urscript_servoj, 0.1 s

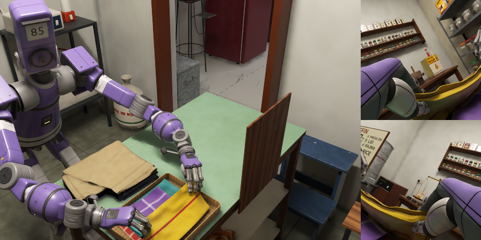R joints 90 22 -43 48 113 -24 -61, 790 -105 889, 53 47 -70, 63 33 70, 0, tips 16 38 125, 22 52 126, 7 53 126, -12 47 122. L joints 93 25 -53 48 128 -21 -68, 789 120 887, 54 -46 -70, -63 33 -70, 0, tips 15 -36 125, 22 -50 126, 4 -52 126, -13 -47 121. Torso joints 343. Base. Camera 1374 -577 1766, -56 62 -54, 75 66 -2
servoj([1.5695, 0.3780, -0.7586, 0.8399, 1.9707, -0.4229, -1.0587]) # right
rq_move(255) # right
set_thumb([0.016, 0.038, 0.125]) # right
set_index([0.022, 0.052, 0.126]) # right
set_middle([0.007, 0.053, 0.126]) # right
set_ring([-0.012, 0.047, 0.122]) # right
servoj([1.6153, 0.4440, -0.9254, 0.8398, 2.2369, -0.3728, -1.1839]) # left
rq_move(255) # left
set_thumb([0.015, -0.036, 0.125]) # left
set_index([0.022, -0.050, 0.126]) # left
set_middle([0.004, -0.052, 0.126]) # left
set_ring([-0.013, -0.047, 0.121]) # left
set_torso([0.343])
set_base([0.000, 0.000, 0.0000])

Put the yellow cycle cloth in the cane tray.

servoj([1.5767, 0.4215, -0.8389, 0.8967, 1.9271, -0.3985, -0.9161]) # right
set_thumb([0.019, 0.076, 0.105]) # right
set_index([0.018, 0.030, 0.115]) # right
set_middle([0.005, 0.040, 0.119]) # right
servoj([1.6390, 0.4854, -1.0198, 0.8888, 2.2115, -0.3459, -1.0527]) # left
set_thumb([0.020, -0.076, 0.106]) # left
set_index([0.018, -0.026, 0.113]) # left
set_middle([0.005, -0.039, 0.119]) # left
